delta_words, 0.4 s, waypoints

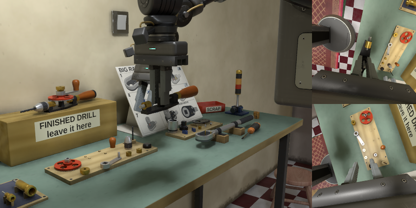R -35 194 878, -25 93 -29, -67 5 74, 34. L 10 133 697, 1 100 0, -77 1 64, 13. Camera 1033, 0 20 98, 100 0 0

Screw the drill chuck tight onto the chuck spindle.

R left 45 down 35 away 15 tipaway 16 cw 1 tipright 14 L right 1 tipleft 1 close 7
